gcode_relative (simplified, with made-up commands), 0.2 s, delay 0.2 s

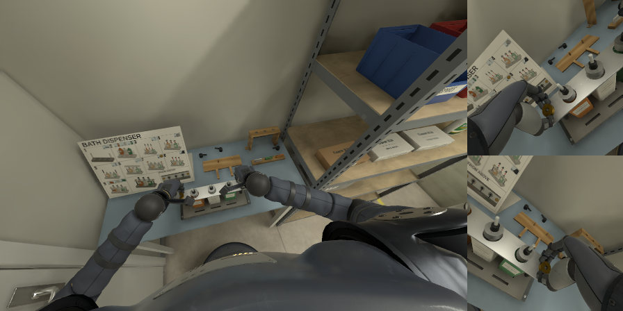R 397 -114 137, -1 0 -100, 100 4 -1, 18, tips 15 30 123, 23 61 124, 6 66 125, -10 40 61, -21 40 55. L 400 146 137, 0 1 -100, -99 16 0, 21, tips 16 -30 124, 24 -67 125, 6 -64 124, -10 -40 61, -21 -40 55. Base. Camera 120 -17 763, 56 -13 -82, -23 -97 0

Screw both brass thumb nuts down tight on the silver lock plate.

T1 G91 G1 X-0.6 Y0.4 Z0.3 A0.4 B0.0 C-9.8 S2.2
T1 M100 (index) 0.6 -1.5 0.1
T1 M100 (little) 0.1 0.5 -1.4
T2 G91 G1 X-0.3 Y0.7 Z0.8 A-0.3 B0.0 C-11.9 S5.3
T2 M100 (thumb) -0.6 -1.2 -1.1
T2 M100 (index) -0.2 1.2 0.0
T2 M100 (middle) -0.1 1.0 -1.0
T2 M100 (little) -0.3 -0.2 -1.4
